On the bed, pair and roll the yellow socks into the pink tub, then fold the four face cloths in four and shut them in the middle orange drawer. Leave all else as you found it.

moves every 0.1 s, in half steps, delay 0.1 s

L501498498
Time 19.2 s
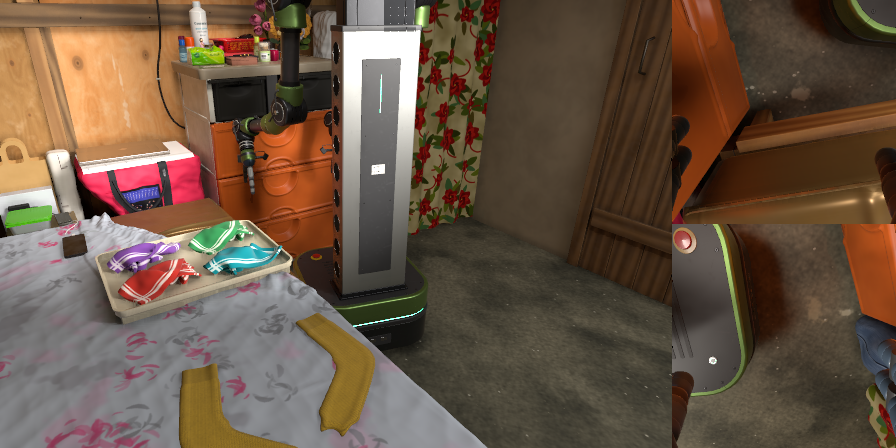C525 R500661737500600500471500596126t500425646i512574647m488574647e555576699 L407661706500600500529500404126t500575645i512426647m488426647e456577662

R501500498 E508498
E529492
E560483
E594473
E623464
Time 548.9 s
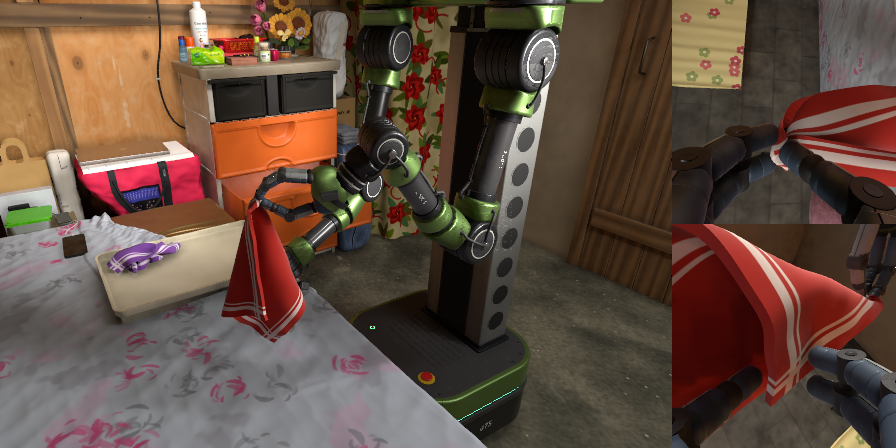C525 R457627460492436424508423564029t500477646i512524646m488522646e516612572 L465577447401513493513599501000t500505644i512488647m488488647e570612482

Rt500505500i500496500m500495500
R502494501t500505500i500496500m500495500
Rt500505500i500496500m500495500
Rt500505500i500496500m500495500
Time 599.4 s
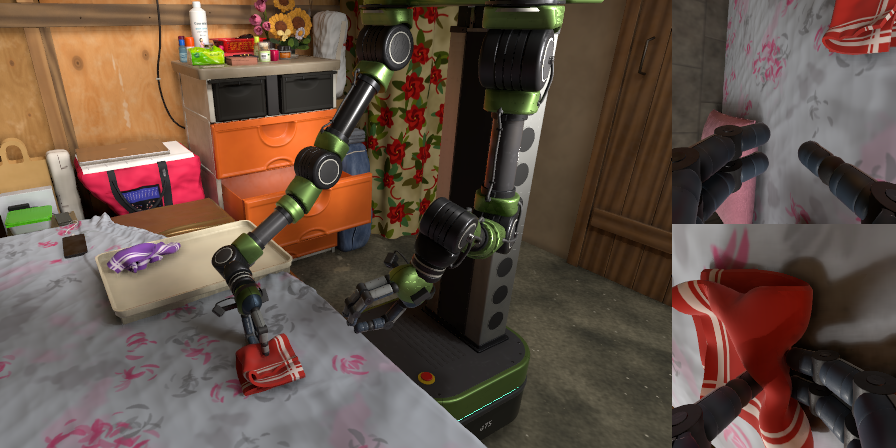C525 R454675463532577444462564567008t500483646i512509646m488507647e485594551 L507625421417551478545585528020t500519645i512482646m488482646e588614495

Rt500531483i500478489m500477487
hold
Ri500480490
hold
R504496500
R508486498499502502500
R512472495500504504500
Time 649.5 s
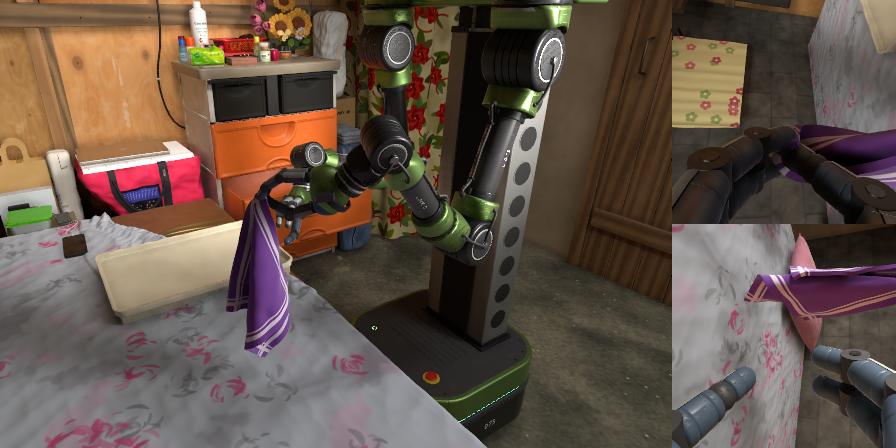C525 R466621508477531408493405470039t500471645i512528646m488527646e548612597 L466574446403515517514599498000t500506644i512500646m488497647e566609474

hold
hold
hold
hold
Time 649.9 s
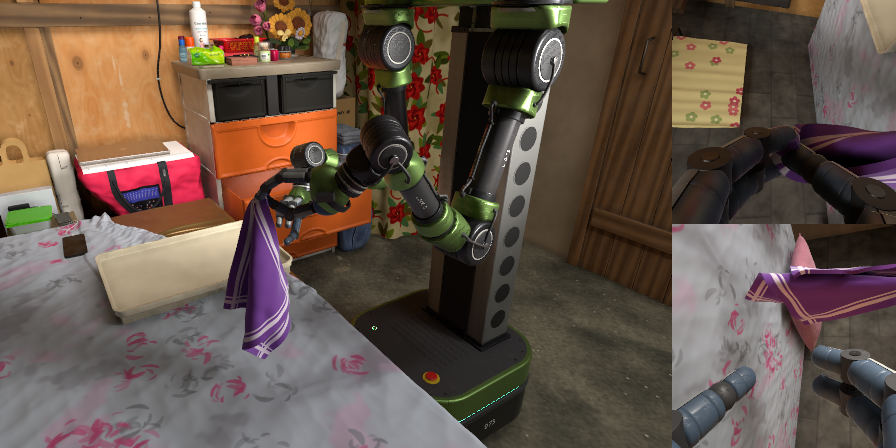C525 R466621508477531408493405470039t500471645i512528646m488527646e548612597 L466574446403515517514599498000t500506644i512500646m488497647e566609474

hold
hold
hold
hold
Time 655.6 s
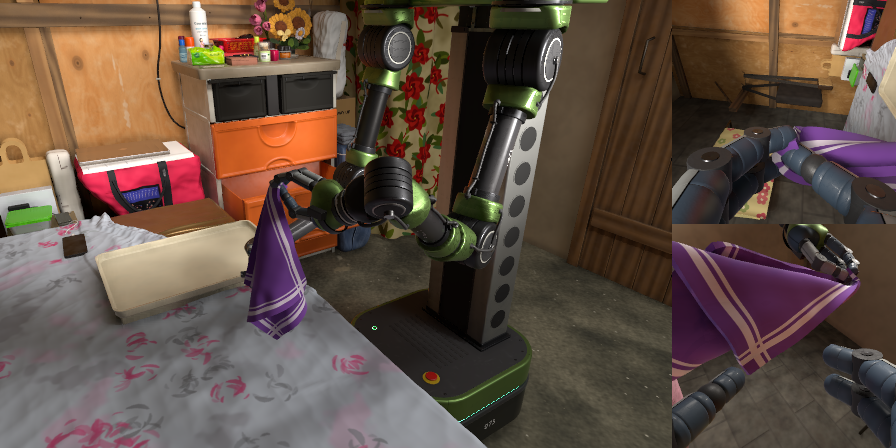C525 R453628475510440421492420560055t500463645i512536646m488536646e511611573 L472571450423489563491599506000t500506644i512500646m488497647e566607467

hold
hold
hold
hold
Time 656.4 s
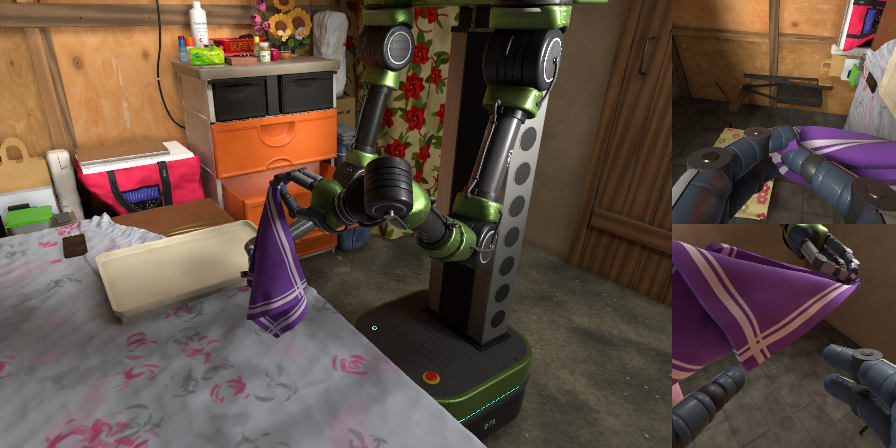C525 R453628475510440421492420560055t500463645i512536646m488536646e511611573 L472571450423489563491599506000t500506644i512500646m488497647e566607467

hold
hold
hold
hold
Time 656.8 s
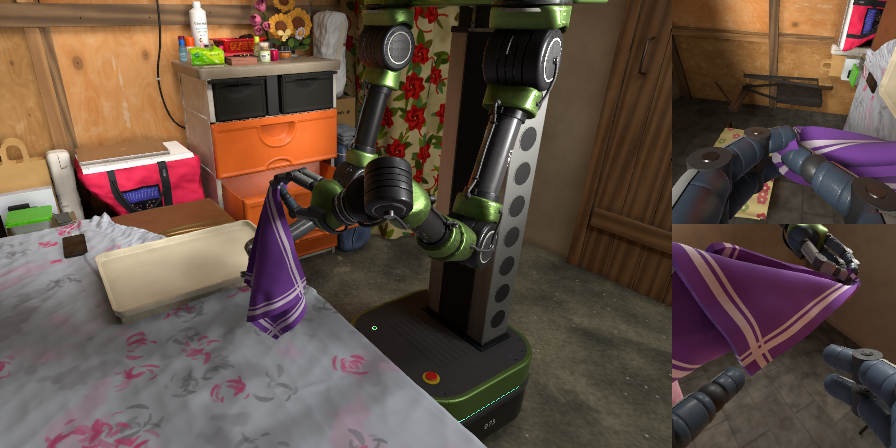C525 R453628475510440421492420560055t500463645i512536646m488536646e511611573 L472571450423489563491599506000t500506644i512500646m488497647e566607467

hold
hold
hold
hold
hold
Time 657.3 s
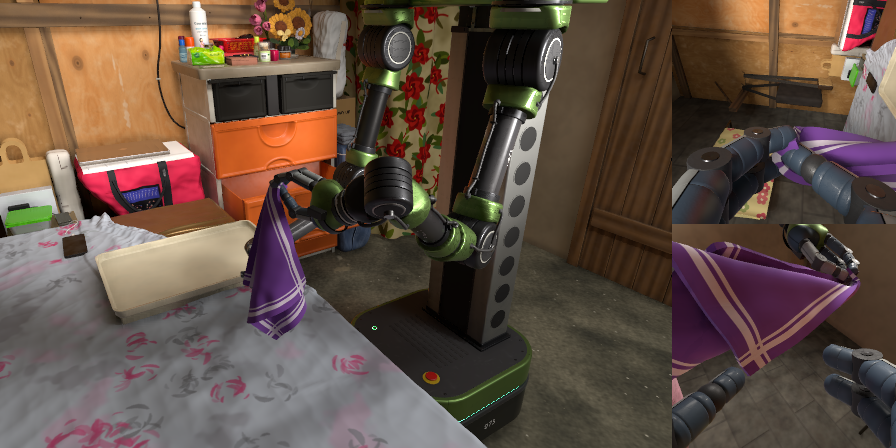C525 R453628475510440421492420560055t500463645i512536646m488536646e511611573 L472571450423489563491599506000t500506644i512500646m488497647e566607467

hold
hold
hold
hold
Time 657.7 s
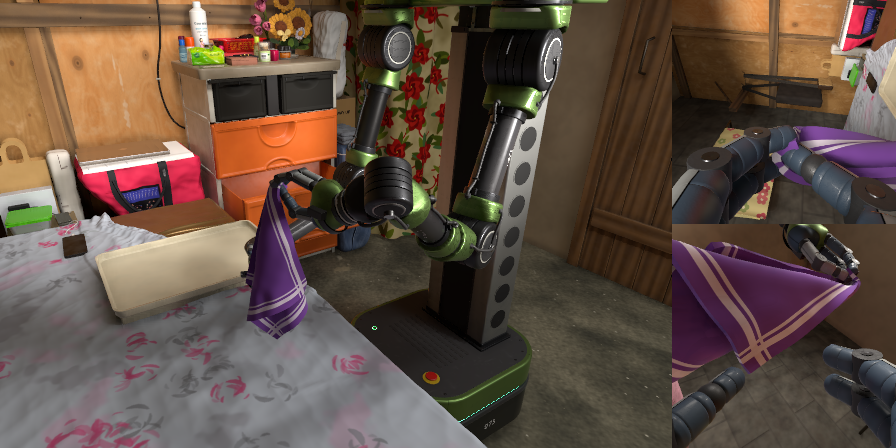C525 R453628475510440421492420560055t500463645i512536646m488536646e511611573 L472571450423489563491599506000t500506644i512500646m488497647e566607467

hold
hold
hold
hold
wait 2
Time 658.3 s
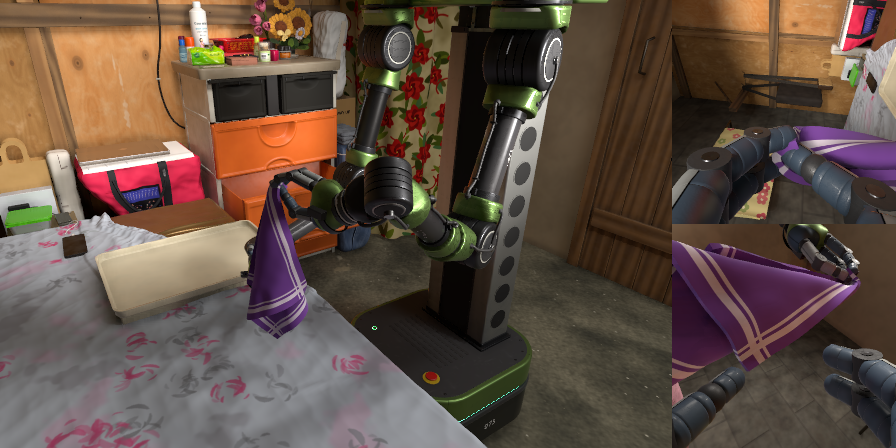C525 R453628475510440421492420560055t500463645i512536646m488536646e511611573 L472571450423489563491599506000t500506644i512500646m488497647e566607467

hold
hold
hold
hold
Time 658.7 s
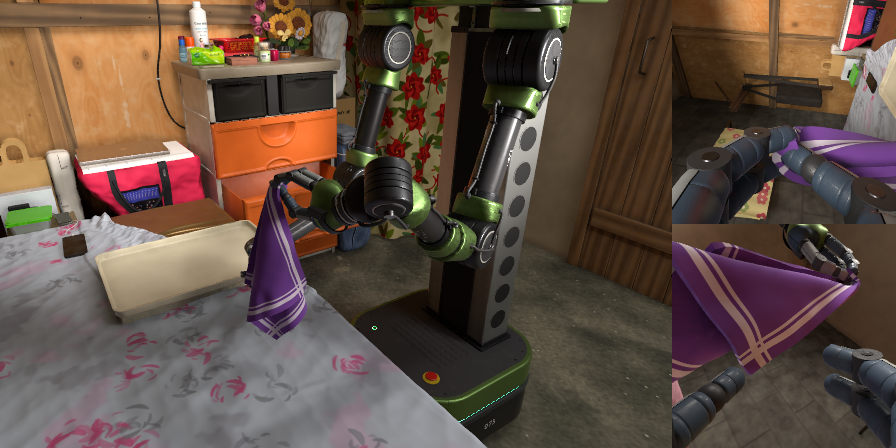C525 R453628475510440421492420560055t500463645i512536646m488536646e511611573 L472571450423489563491599506000t500506644i512500646m488497647e566607467

hold
hold
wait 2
R501498494
R503498488
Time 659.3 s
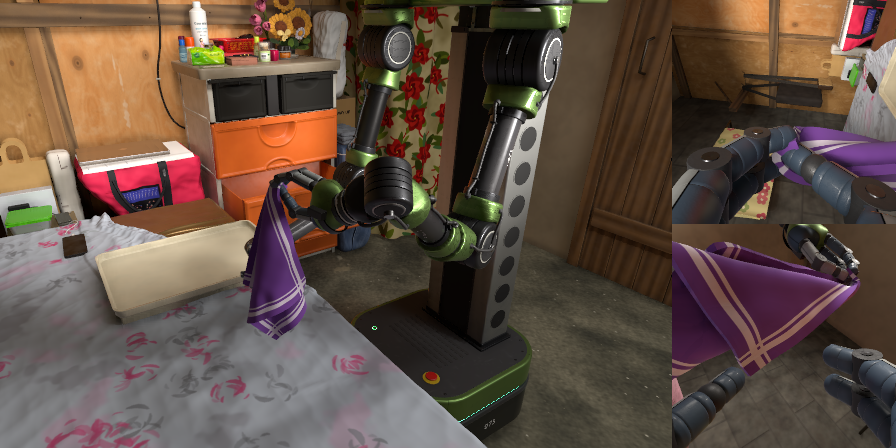C525 R453628475510440421492420560055t500463645i512536646m488536646e511611573 L472571450423489563491599506000t500506644i512500646m488497647e566607467

R504498479
R503498472
R503496464
R505496461
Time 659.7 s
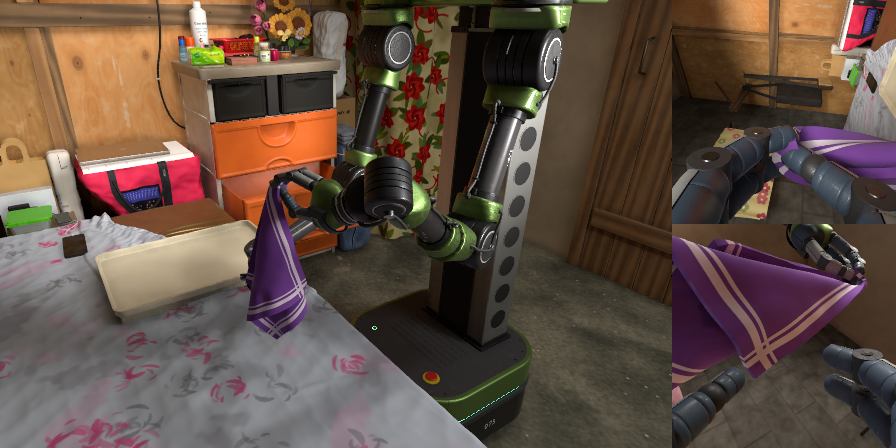C525 R453628470510440421493420560055t500463645i512536646m488536646e509610571 L472571450423489563491599506000t500506644i512500646m488497647e566607467

R506496459
R505496458
R506498459
R504498463
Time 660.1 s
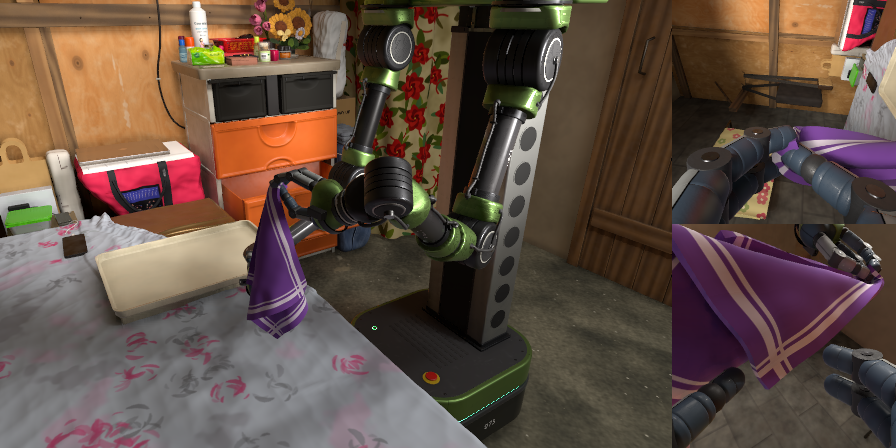C525 R454628464510440421492420560055t500463645i512536646m488536646e507609567 L472571450423489563491599506000t500506644i512500646m488497647e566607467

R504496470
R503496476 L501498503
hold
hold
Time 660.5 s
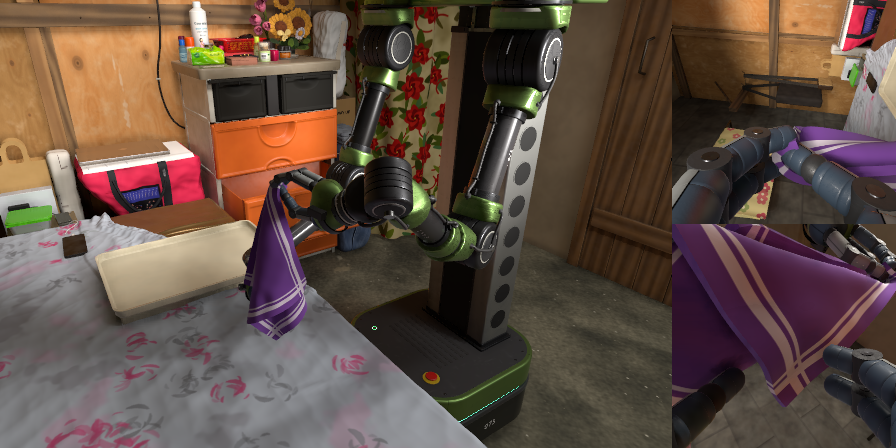C525 R455628459510440421492420560055t500463645i512536646m488536646e506608565 L472571450423489563491599506000t500506644i512500646m488497647e566607467

hold
hold
R502498501t500501500i500499500m500499500
R502496501t500505500i500495500m500495500
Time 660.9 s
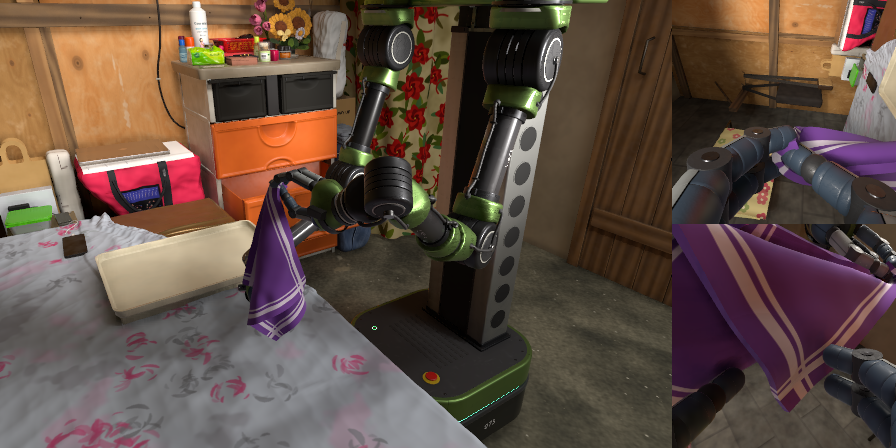C525 R455628459510440421492420560055t500463645i512536646m488536646e506608564 L472571450423489563491599506000t500506644i512500646m488497647e566607467

hold
R502494501t500505500
Rt500505500i500496500m500496500
R502494501t500505500i500496500m500496500
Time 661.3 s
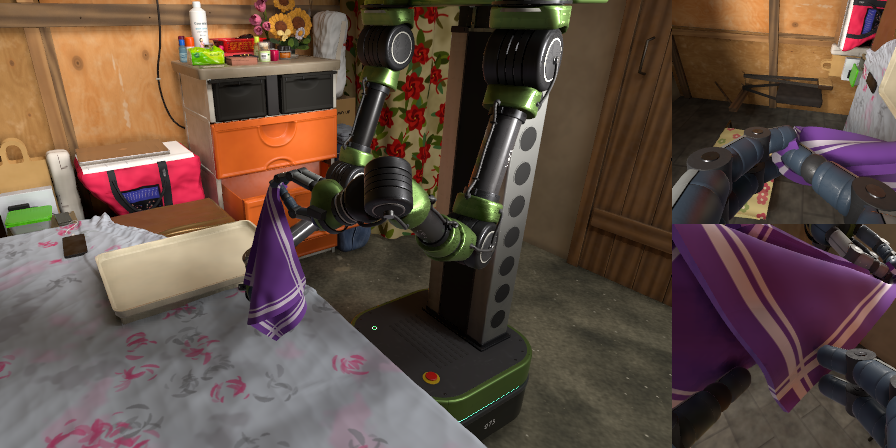C525 R455627459510440421492420560045t500469645i512531646m488531646e506608565 L472571450423489563491599506000t500506644i512500646m488497647e566607467

Rt500505500i500496500m500496500
R502494501t500505500i500496500m500496500
Rt500505500i500496500m500496500
R502494501t500505500i500496500m500496500
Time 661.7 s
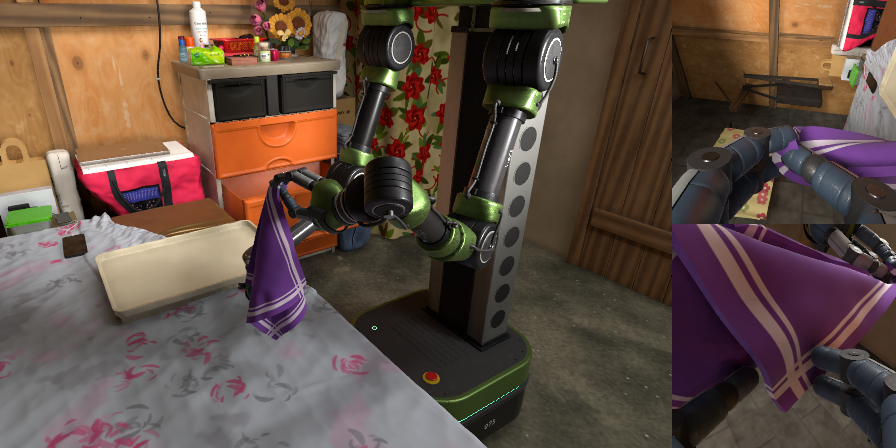C525 R455627459510440421492420560034t500475645i512526646m488527646e506608565 L472571450423489563491599506000t500506644i512500646m488497647e566607467

Rt500505500i500496500m500496500
R502494501t500505500i500496500m500496500
Rt500505500i500496500m500496500
R501494503t500505500i500496500m500496500
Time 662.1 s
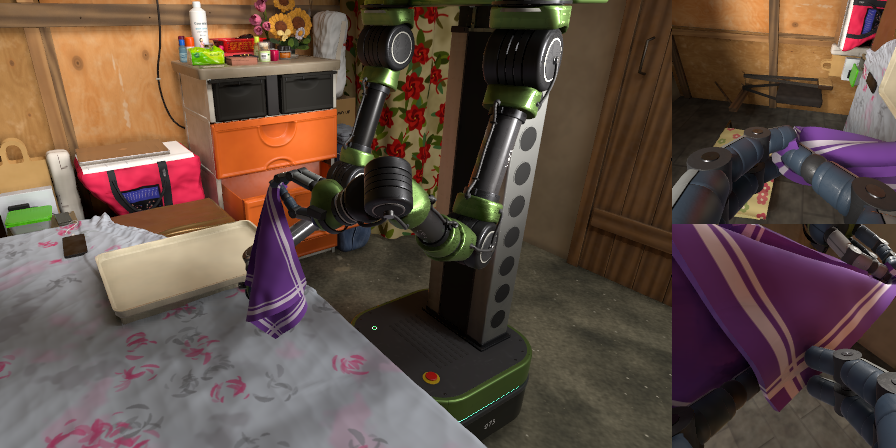C525 R455626459510440421492420560024t500481645i512522646m488522646e507608565 L472571450423489563491599506000t500506644i512500646m488497647e566607467

Rt500505500i500496500m500496500
Rt500505500i500496500m500496500
Rt500505500i500496500m500496500
Rt500505500i500496500m500496500
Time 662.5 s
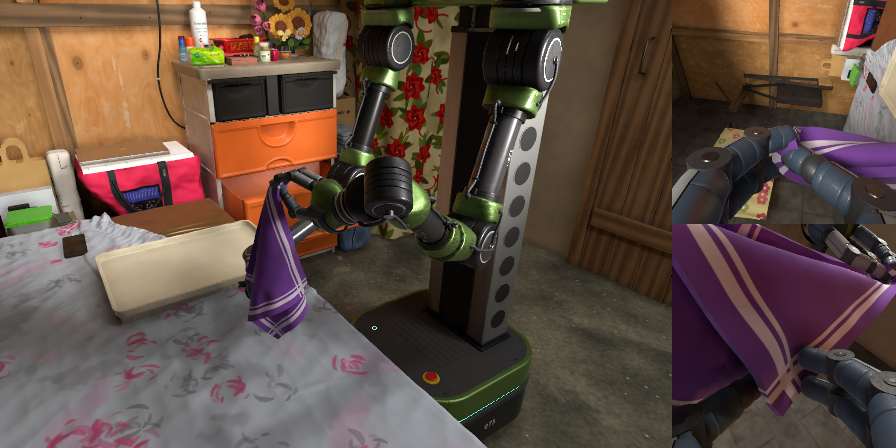C525 R455626459510440421492420560014t500486645i512517646m488518646e507608565 L472571450423489563491599506000t500506644i512500646m488497647e566607467

Rt500505500i500496500m500496500
Rt500505500i500496500m500496500
Rt500505500i500496500m500496500
Rt500505500i500496500m500496500
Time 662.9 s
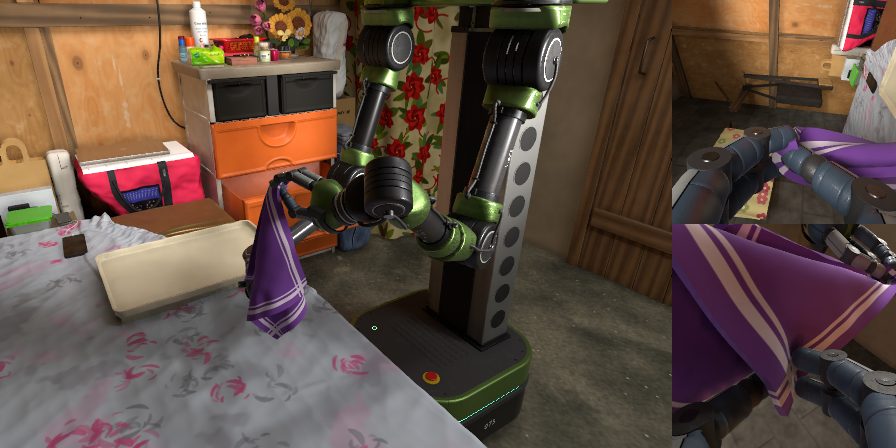C525 R455626459510440421492420560004t500492645i512513646m488513646e507608565 L472571450423489563491599506000t500506644i512500646m488497647e566607467

R500498500t500505500i500496500m500496500
Rt500505500i500496500m500496500
Rt500505500i500495500m500495500
Ri500494500m500494500
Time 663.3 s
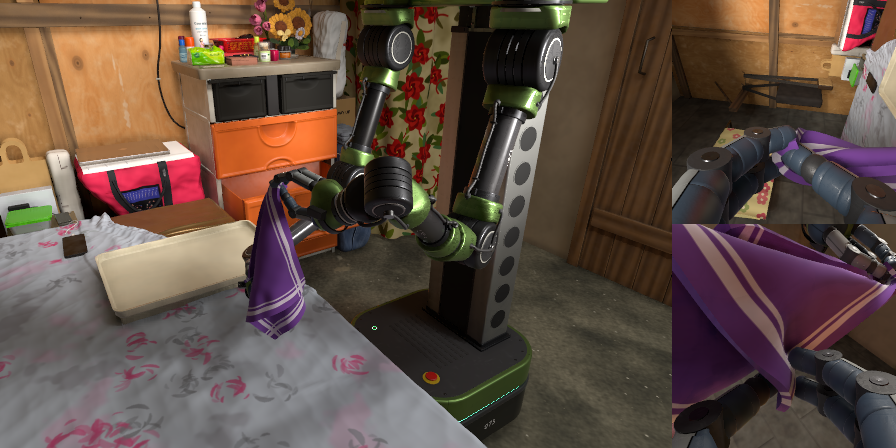C525 R455626459510440421492420560000t500495647i512512647m488512647e507608565 L472571450423489563491599506000t500506644i512500646m488497647e566607467

Rt500502499i500493499m500493499
Ri500492499m500492499
Ri500491498m500491498
Ri500491498m500491498
Rt500506498i500495498m500495498
Rt500517492i500488494m500488494
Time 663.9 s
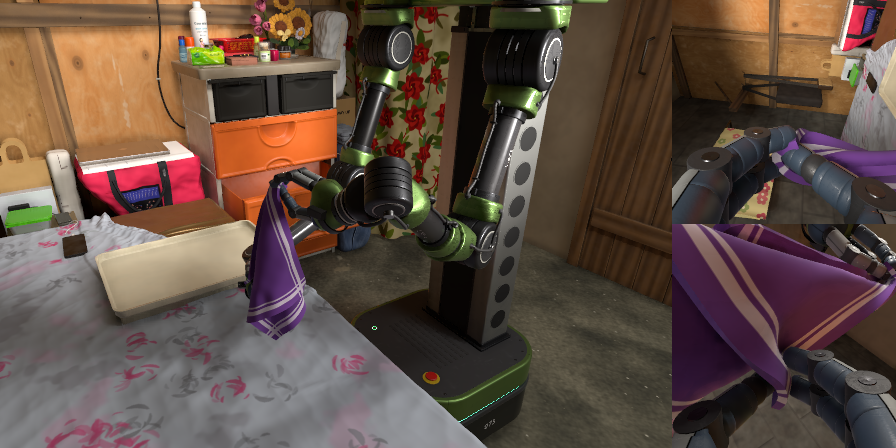C525 R455626459510440421492420560000t500492648i512508649m488508648e507608565 L472571450423489563491599506000t500506644i512500646m488497647e566607467

Rt500527485i500480490m500480490
Rt500533479i500474486m500474486
Ri500475486
hold
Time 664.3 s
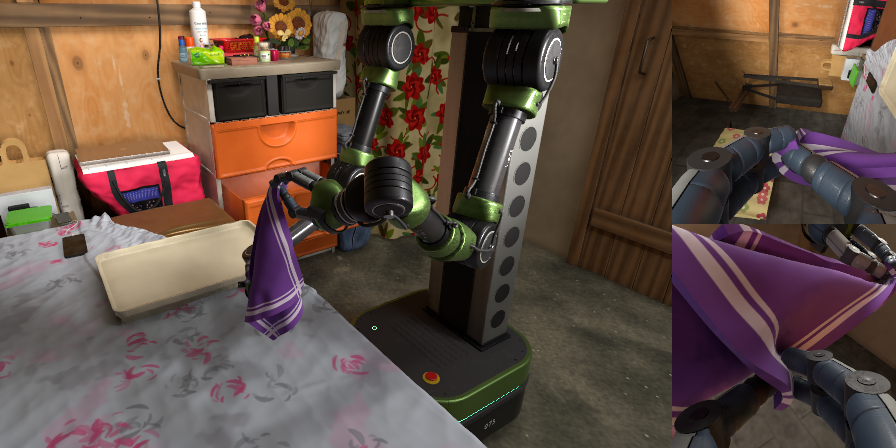C525 R455626459510440421492420560000t500494647i512506648m488508648e507608565 L472571450423489563491599506000t500506644i512500646m488497647e566607467

hold
hold
hold
hold
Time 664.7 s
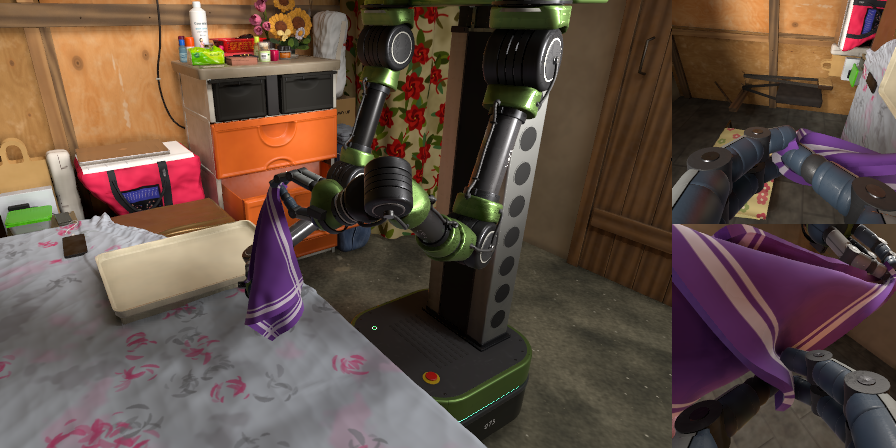C525 R455626459510440421492420560000t500494647i512506647m488508648e507608565 L472571450423489563491599506000t500506644i512500646m488497647e566607467

hold
hold
hold
hold
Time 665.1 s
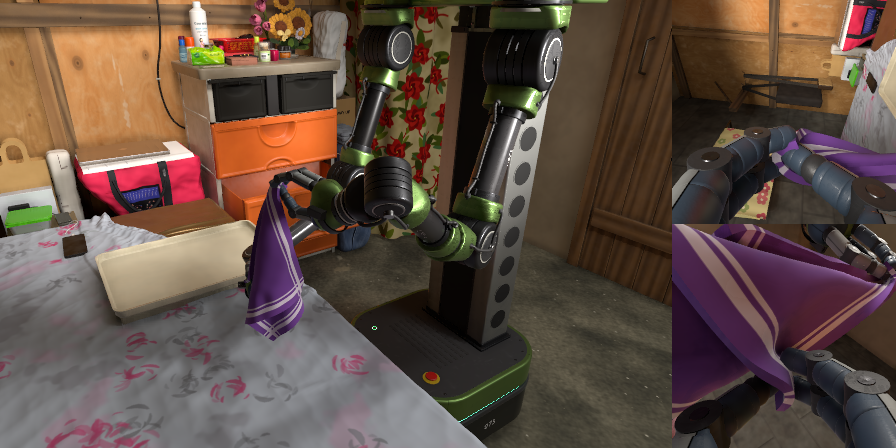C525 R455626459510440421492420560000t500494647i512506647m488508648e507608565 L472571450423489563491599506000t500506644i512500646m488497647e566607467

hold
hold
hold
hold
hold
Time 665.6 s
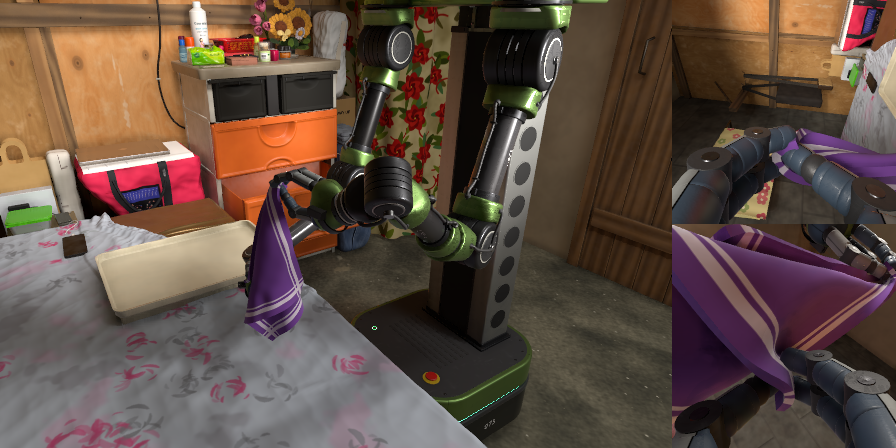C525 R455626459510440421492420560000t500494647i512506647m488508648e507608565 L472571450423489563491599506000t500506644i512500646m488497647e566607467

hold
hold
hold
hold
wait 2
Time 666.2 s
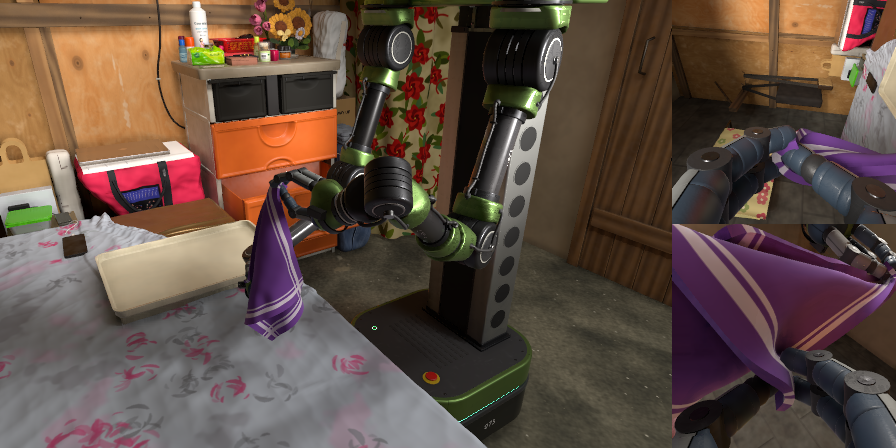C525 R455626459510440421492420560000t500494647i512506647m488508648e507608565 L472571450423489563491599506000t500506644i512500646m488497647e566607467

hold
hold
hold
hold
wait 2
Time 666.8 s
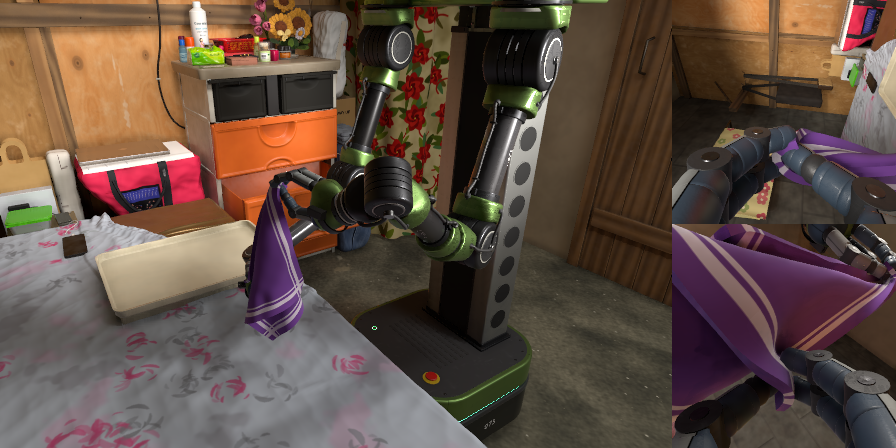C525 R455626459510440421492420560000t500494647i512506647m488508648e507608565 L472571450423489563491599506000t500506644i512500646m488497647e566607467

hold
hold
hold
R499500513503498499500 L505504503499496497500
R499500525505496496500 L510512506500492496500
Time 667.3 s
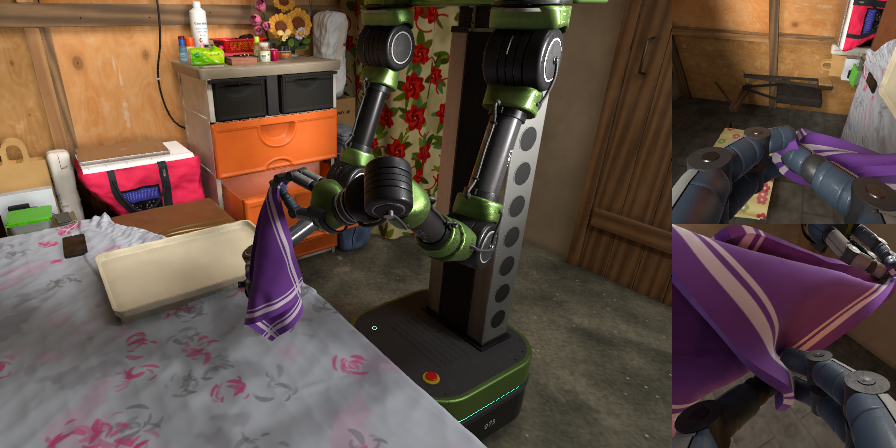C525 R455626459510440421492420559000t500494647i512506647m488508647e507608565 L472571450423490563492599506000t500506644i512500646m488497647e566607467

R494498544509492494500 L517522510501486491500
R494496555514490492500 L522530514500480488500
R493492569517488492500 L526536516501476484500
R494490574521488492500 L527542517502472482500
